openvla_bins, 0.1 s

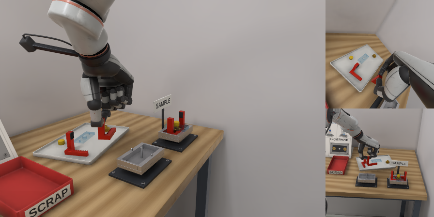R -156 42 585, 0 96 28, 6 -28 96, 1, tips 24 49 154, 26 80 156, 9 64 89, -14 60 80, -31 59 73. Camera 299, 0 -96 -28

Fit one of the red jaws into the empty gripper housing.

139 127 114 127 147 134 0 128 128 128 128 128 128 128 128 128 128 128 128 128 128 128
